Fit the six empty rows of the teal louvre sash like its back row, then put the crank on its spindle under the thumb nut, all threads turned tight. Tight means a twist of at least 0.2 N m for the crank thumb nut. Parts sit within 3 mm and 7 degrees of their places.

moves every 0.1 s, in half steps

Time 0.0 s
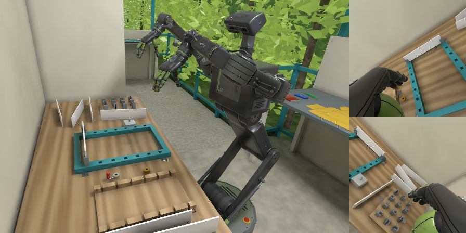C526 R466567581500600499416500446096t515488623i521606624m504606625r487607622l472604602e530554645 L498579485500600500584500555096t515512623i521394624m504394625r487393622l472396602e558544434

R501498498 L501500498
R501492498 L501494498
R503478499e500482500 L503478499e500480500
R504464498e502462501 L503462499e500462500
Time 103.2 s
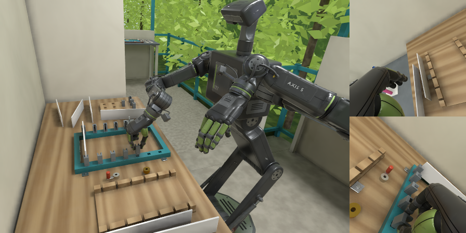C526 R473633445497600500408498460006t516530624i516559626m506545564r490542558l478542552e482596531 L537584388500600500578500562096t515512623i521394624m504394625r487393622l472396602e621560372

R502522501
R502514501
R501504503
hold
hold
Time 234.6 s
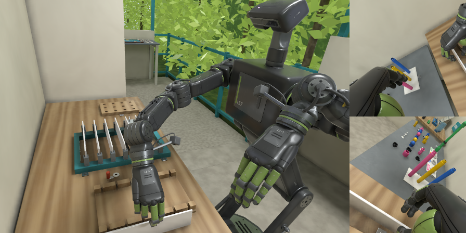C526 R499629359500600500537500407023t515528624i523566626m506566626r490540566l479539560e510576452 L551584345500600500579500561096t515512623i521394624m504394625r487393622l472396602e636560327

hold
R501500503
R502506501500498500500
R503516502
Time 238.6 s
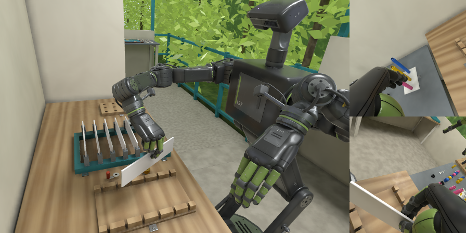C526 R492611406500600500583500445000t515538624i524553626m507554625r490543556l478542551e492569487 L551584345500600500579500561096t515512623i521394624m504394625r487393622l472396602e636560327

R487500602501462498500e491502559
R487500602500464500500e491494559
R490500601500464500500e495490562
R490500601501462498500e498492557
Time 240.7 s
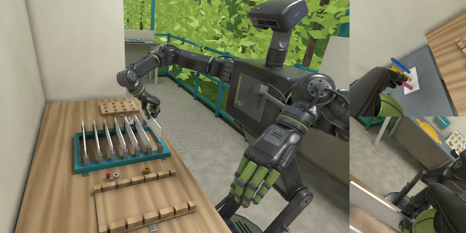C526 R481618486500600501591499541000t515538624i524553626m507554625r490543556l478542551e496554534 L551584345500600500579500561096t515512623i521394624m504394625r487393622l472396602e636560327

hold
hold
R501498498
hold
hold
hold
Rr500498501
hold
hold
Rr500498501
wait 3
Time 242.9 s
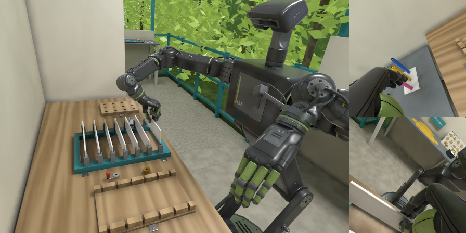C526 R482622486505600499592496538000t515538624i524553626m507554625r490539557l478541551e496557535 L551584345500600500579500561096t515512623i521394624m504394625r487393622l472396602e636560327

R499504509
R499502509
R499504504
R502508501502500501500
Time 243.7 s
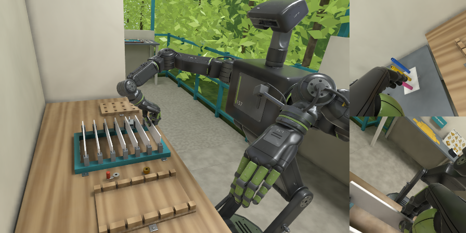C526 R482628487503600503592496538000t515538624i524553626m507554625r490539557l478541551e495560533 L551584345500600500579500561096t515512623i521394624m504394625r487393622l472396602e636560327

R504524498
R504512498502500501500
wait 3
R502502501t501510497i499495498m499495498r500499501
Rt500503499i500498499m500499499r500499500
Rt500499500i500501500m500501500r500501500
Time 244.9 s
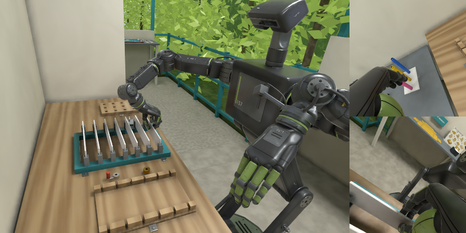C526 R482631486503600504592496538013t515532625i524560626m507560625r490539558l478541551e495561532 L551584345500600500579500561096t515512623i521394624m504394625r487393622l472396602e636560327

Rt500496500i500506500m500506500r500500504l500499504
Rr500499503l500499506
Rr500500502
R500498500r500500502
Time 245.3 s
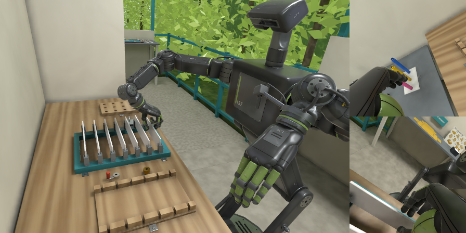C526 R482631486502600504592496538023t515528625i524566626m507566625r490539563l478539558e495561532 L551584345500600500579500561096t515512623i521394624m504394625r487393622l472396602e636560327

R500494500r500500502l501500502e499490497
R502486501r500500502
R502474501
R501464503r500501501
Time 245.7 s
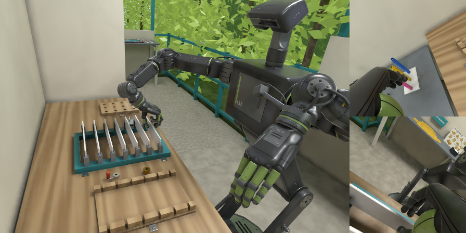C526 R482628486502600504592496538023t515528625i524566626m507566625r490539565l479539560e495559532 L551584345500600500579500561096t515512623i521394624m504394625r487393622l472396602e636560327

R502460501r500501501
R502458501
R502464501
R500474500
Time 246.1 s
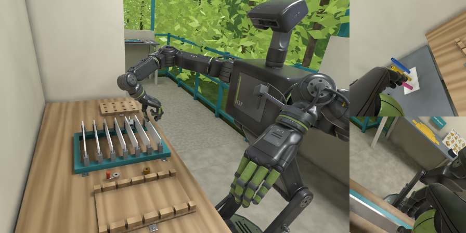C526 R482620486502600504592496538023t515528625i524566626m507566625r490540566l479539560e496556534 L551584345500600500579500561096t515512623i521394624m504394625r487393622l472396602e636560327

hold
hold
R502500501
hold
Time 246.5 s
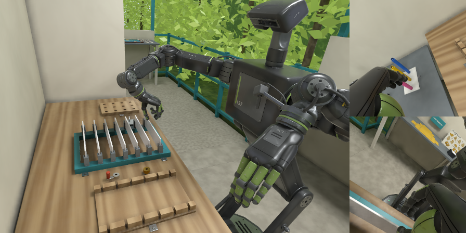C526 R482618486502600504592496538023t515528625i524566626m507566625r490540566l479539560e496556534 L551584345500600500579500561096t515512623i521394624m504394625r487393622l472396602e636560327

hold
Rt500495501i500507501m499495497
Rt500482502i498520502m498483484
Rt500469500i495532500m499477466
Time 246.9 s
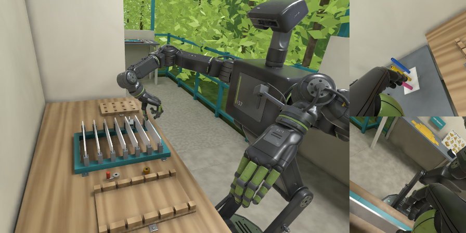C526 R482618486502600504592496538034t515518626i523579628m505554615r490540566l479539560e496556534 L551584345500600500579500561096t515512623i521394624m504394625r487393622l472396602e636560327

Rt500466498i492531497m500485461
Rt500476497i494520496m501494470
Ri496509497m501499485
Rm501498493
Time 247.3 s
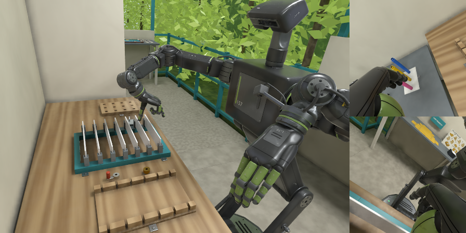C526 R482618486502600504592496538070t515489623i516605624m506543579r490540566l479539560e496556534 L551584345500600500579500561096t515512623i521394624m504394625r487393622l472396602e636560327

Rm500500495
hold
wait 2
R502496501
R502490501
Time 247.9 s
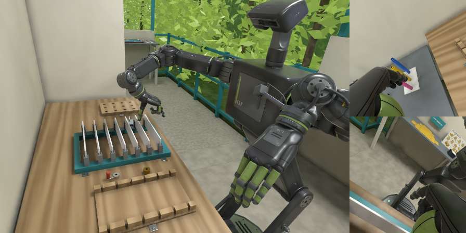C526 R482618486502600504592496538071t515488623i515605623m506543575r490540566l479539560e496555534 L551584345500600500579500561096t515512623i521394624m504394625r487393622l472396602e636560327

R502480501
R500472500e501482498
R500464500e502470497
R502464501e504468498
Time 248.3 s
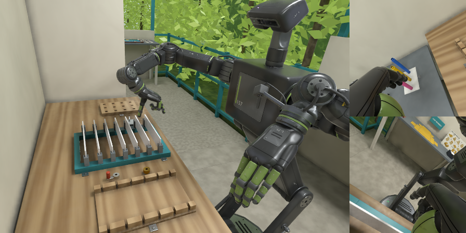C526 R482612486502600504592496538071t515488623i515606623m506543575r490540566l479539560e496552534 L551584345500600500579500561096t515512623i521394624m504394625r487393622l472396602e636560327

R502472501e504474498
R502480501e503486499
hold
hold
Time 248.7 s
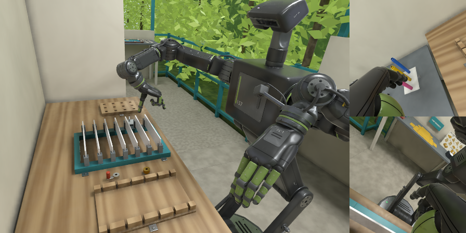C526 R482608486502600504592496538071t515488623i515606623m506543575r490540566l479539560e497548534 L551584345500600500579500561096t515512623i521394624m504394625r487393622l472396602e636560327

hold
R500498500
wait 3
R498500496499502502500
R490502483500510507500
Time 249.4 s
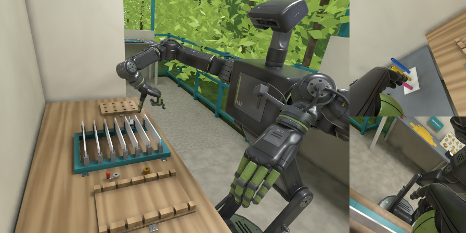C526 R482608486502600504593497537071t515488623i515606623m506543575r490540566l479539560e497548533 L551584345500600500579500561096t515512623i521394624m504394625r487393622l472396602e636560327

R479506467501522513500e491508482
R467508449501534520500e486514471
R459508432500544524500e484514463
R454508414499554526500e482520454
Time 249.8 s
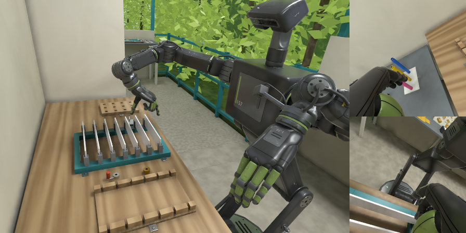C526 R475610475489599506598510515071t515488623i515606623m506543575r490540566l479539560e494550528 L551584345500600500579500561096t515512623i521394624m504394625r487393622l472396602e636560327

R450508402496564524500e483522450
R453508391492572519500e484526446
R454506385488578514500e485532444
R458504383487580505500e491532446
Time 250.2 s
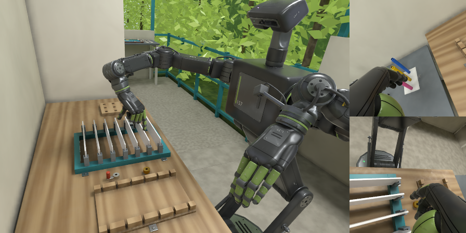C526 R464611451479597510590523463071t515488623i515606623m506543575r490540566l479539560e491556515 L551584345500600500579500561096t515512623i521394624m504394625r487393622l472396602e636560327

R463504386484578499500e492532444
R468502394483574493500e496534452
R474502406482568488500e500534457
R479502421483560486500e500532464
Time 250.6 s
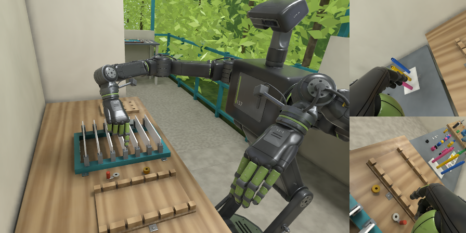C526 R458612428490599507557512419071t515488623i515606623m506543575r490540566l479539560e490563503 L551584345500600500579500561096t515512623i521394624m504394625r487393622l472396602e636560327

R483502436486548486500e501524469
R489500456489534488500e502516479
R495500475493520493500e503514492
R498494489496510499500e502506501
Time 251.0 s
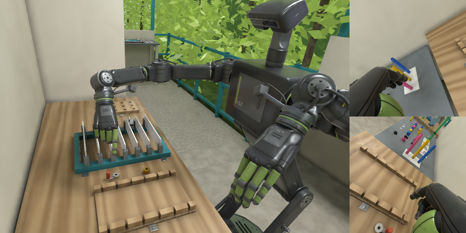C526 R456613416500600501533501406071t515488623i515606623m506543575r490540566l479539560e490567498 L551584345500600500579500561096t515512623i521394624m504394625r487393622l472396602e636560327

hold
hold
hold
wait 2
R502500504
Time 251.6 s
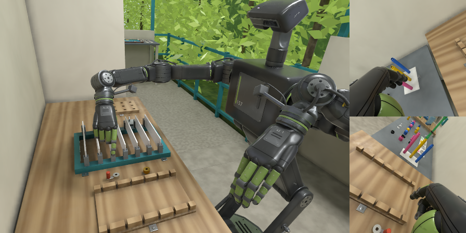C526 R456613416500600500532500405071t515488623i515606623m506543575r490540566l479539560e490568498 L551584345500600500579500561096t515512623i521394624m504394625r487393622l472396602e636560327

hold
R502498504
hold
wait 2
R501508503t500508502i500492502
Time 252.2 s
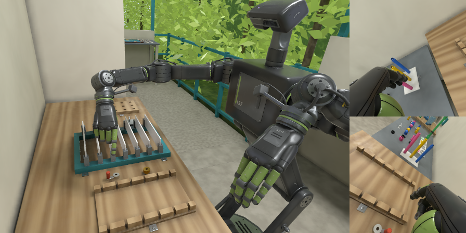C526 R456613416500600500532500405071t515488623i515606623m506543575r490540566l479539560e490568499 L551584345500600500579500561096t515512623i521394624m504394625r487393622l472396602e636560327

R501520503t500516501i500482502
R500538500t500515501i500483501
R500552500t500511500i500488500
R502566501t500511500i500489500
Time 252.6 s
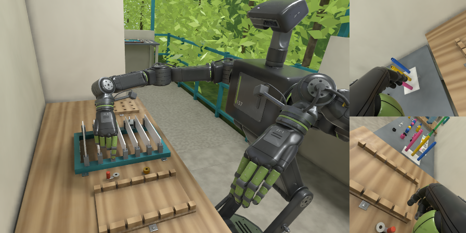C526 R456621416500600500532500405046t515504625i515587625m506543575r490540566l479539560e490572498 L551584345500600500579500561096t515512623i521394624m504394625r487393622l472396602e636560327

R501574503t500512500i500487500
R501568503500500500500t500512500i500488500
R502554501t500510500i500495500e503522488
R502536501500500500500t500499500
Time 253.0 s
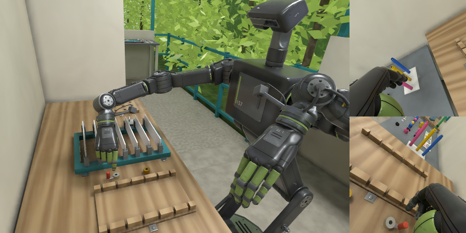C526 R456635416500600500532500405026t515517625i515574625m506543574r490540566l479539560e492579496 L551584345500600500579500561096t515512623i521394624m504394625r487393622l472396602e636560327

R502520501t500502499i500494499m500500499r500500499l500500499
R502508501t500503500i500497500m500501500r499500500l500501500
Rt500504499i500497499l500500499
Rt501510499i501492499m500500498r500500498l500500498
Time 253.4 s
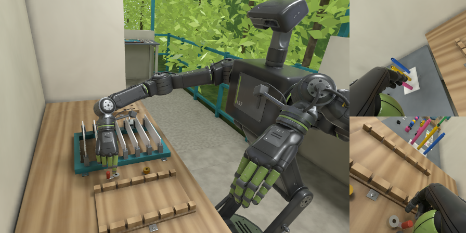C526 R456638416500600500532500405022t515520624i515572625m506544574r490540566l479539559e492580496 L551584345500600500579500561096t515512623i521394624m504394625r487393622l472396602e636560327

Rt500502500i500498500m501500500r501500500l500499500
Rt500506499i500494499m500500499r500500499l500500499
R503496502t499497501i499505501m500500502r500500502l500500501
R505494503r500500501
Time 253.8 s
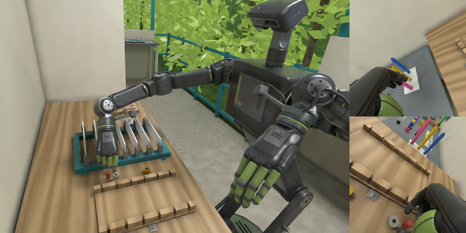C526 R456638416500600500532500405015t515525624i516567624m506544573r490540565l478539558e492580496 L551584345500600500579500561096t515512623i521394624m504394625r487393622l472396602e636560327

R508496503m500500501
R508498503
R508502503
R506504502
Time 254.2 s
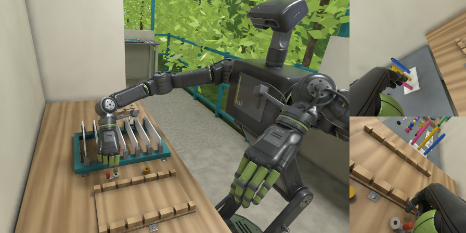C526 R457638416500600500532500405020t515522625i515572625m506544574r490540566l478539559e492580498 L551584345500600500579500561096t515512623i521394624m504394625r487393622l472396602e636560327

hold
hold
hold
R502506504
R502516504
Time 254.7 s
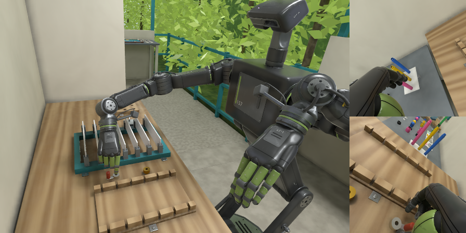C526 R458639416500600500532500405020t515522625i515572625m506544574r490540566l478539559e492581498 L551584345500600500579500561096t515512623i521394624m504394625r487393622l472396602e636560327

R501526503
R502530501
R502530501
R502526501
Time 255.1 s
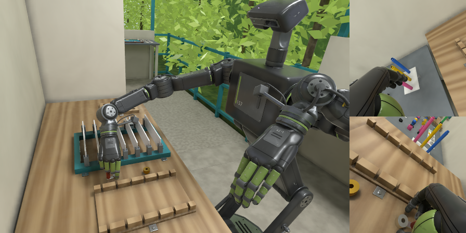C526 R458645417501600500532500405020t515522625i515572625m506544574r490540566l478539559e493584496 L551584345500600500579500561096t515512623i521394624m504394625r487393622l472396602e636560327

R502516501
R502510501
R501506503
hold
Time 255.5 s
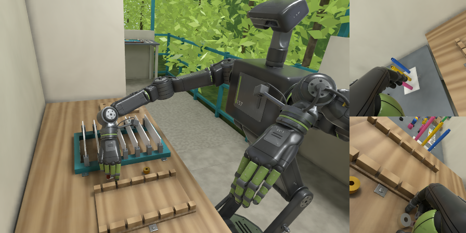C526 R458647416500600500532500405020t515522625i515572625m506544574r490540566l478539559e493586496 L551584345500600500579500561096t515512623i521394624m504394625r487393622l472396602e636560327

hold
R501502503
R501498503
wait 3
Rt500507500i500495500
hold
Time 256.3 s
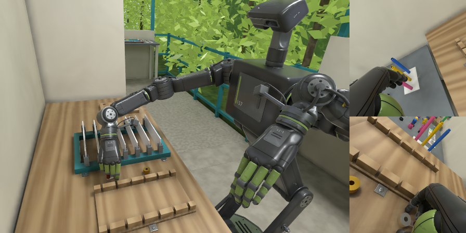C526 R457647417500600500532500405017t515524625i515570626m506544574r490540566l478539559e493586496 L551584345500600500579500561096t515512623i521394624m504394625r487393622l472396602e636560327

Rt500507500i500495500
R502498501t500506500i500494500
Rt500505500i500495500
Rt500502500i500494500
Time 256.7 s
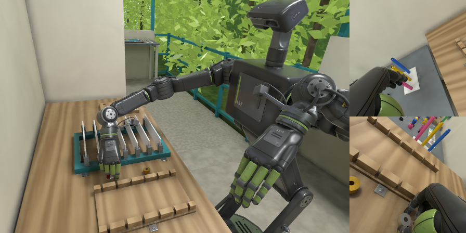C526 R458647417500600500532500405009t515530625i515565626m506543574r490540566l478539559e493585496 L551584345500600500579500561096t515512623i521394624m504394625r487393622l472396602e636560327

Rt500504499i500496499
Rt501507498i501494498m500500497r500500497l501501498
R501494503
R501486503t501510498i501492498m500500497r500500497l501500497
R502470501t501509498m500500497r500500497l500500498
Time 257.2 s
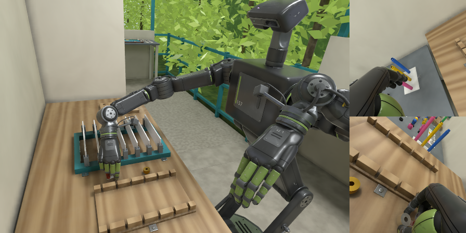C526 R457646417500600500532500405008t515530625i515565626m506544571r490540563l479540557e493585496 L551584345500600500579500561096t515512623i521394624m504394625r487393622l472396602e636560327

R503450499e491470510
R502430501m500500497r500501498l500500498e490458518
R501414506
R502416516500506500500t500508498m500500497r500501498l500501498
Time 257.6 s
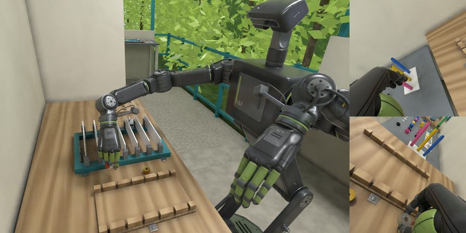C526 R457632417500600500532500405008t515531625i515565626m507544568r491541561l479540555e491577499 L551584345500600500579500561096t515512623i521394624m504394625r487393622l472396602e636560327

R500430529500512500500
R498450547501520498500
R496470563499528497500
R495488576500534500500e511482594
